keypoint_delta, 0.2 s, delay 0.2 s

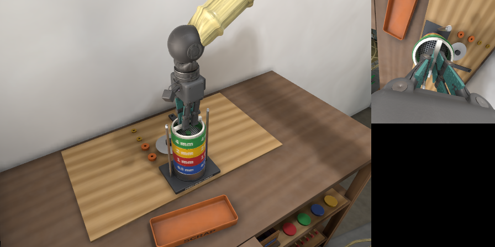R -7 513 608, 0 100 0, -55 -1 83, 9. Base. Camera 748, -2 65 76, 100 3 0

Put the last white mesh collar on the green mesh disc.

R500528500495500508505500493 B500500500
